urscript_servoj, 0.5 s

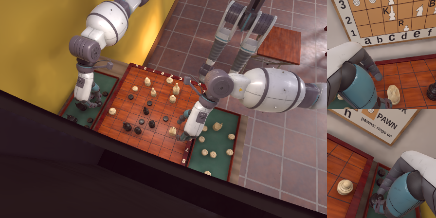R joints 44 41 -26 79 43 -60 8, 800 -421 82, 0 0 -100, 100 7 0, 3, tips 21 40 153, 24 72 155, 9 54 84. L joints 60 30 -71 103 17 -76 102, 713 -10 108, 17 -34 -93, -90 -43 -1, 28, tips 21 -25 154, 22 -92 155, 9 -54 93. Torso joints 553. Base. Camera 890 30 754, -31 -21 -93, -53 85 -1
servoj([0.7625, 0.7156, -0.4562, 1.3750, 0.7463, -1.0509, 0.1471]) # right
rq_move(249) # right
set_thumb([0.021, 0.040, 0.153]) # right
set_index([0.024, 0.072, 0.155]) # right
set_middle([0.009, 0.054, 0.084]) # right
servoj([1.0483, 0.5284, -1.2407, 1.7949, 0.2928, -1.3229, 1.7845]) # left
rq_move(195) # left
set_thumb([0.021, -0.025, 0.154]) # left
set_index([0.022, -0.092, 0.155]) # left
set_middle([0.009, -0.054, 0.093]) # left
set_torso([0.553])
set_base([0.000, 0.000, 0.0000])

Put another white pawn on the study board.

servoj([0.8302, 0.5981, -0.5037, 1.5474, 0.4680, -1.3265, 0.5535]) # right
rq_move(254) # right
set_thumb([0.022, 0.047, 0.151]) # right
set_index([0.025, 0.066, 0.153]) # right
set_middle([0.009, 0.055, 0.083]) # right
servoj([1.0706, 0.6719, -1.2572, 1.9310, 0.3818, -1.3803, 1.6693]) # left
set_torso([0.554])
set_base([0.000, 0.000, 0.0001])
